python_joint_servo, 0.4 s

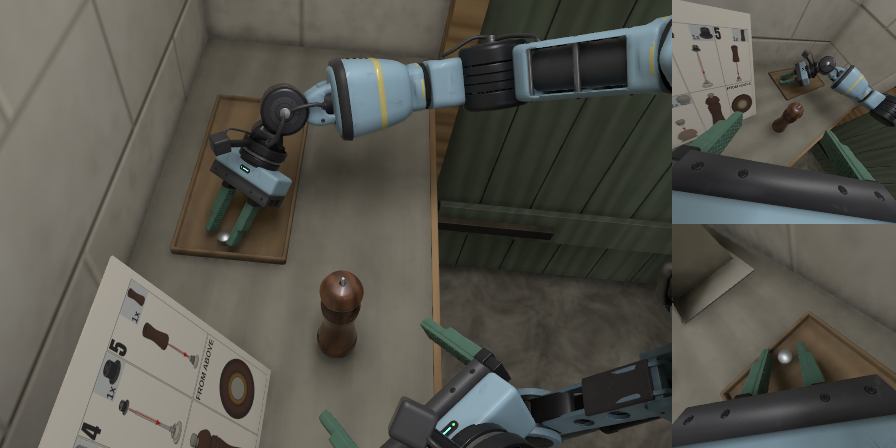R joints 66 32 -45 61 -95 54 -54, 647 -230 34, 38 58 -72, 84 -55 0, 34. L joints 47 27 -22 141 -127 86 24, 413 81 280, 47 -68 -56, -68 -68 25, 110. Torso joints 450. Base. Camera 462 279 766, 2 -60 -80, -99 -9 5
right.servo_j([1.145, 0.562, -0.786, 1.068, -1.660, 0.941, -0.949])
right.gripper.move(0.034)
left.servo_j([0.818, 0.477, -0.380, 2.467, -2.217, 1.501, 0.411])
left.gripper.move(0.110)
torso.move(0.450)
base.move(0.000, 0.000, 0.000)

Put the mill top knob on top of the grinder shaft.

right.servo_j([1.145, 0.542, -0.789, 1.036, -1.659, 0.930, -0.971])
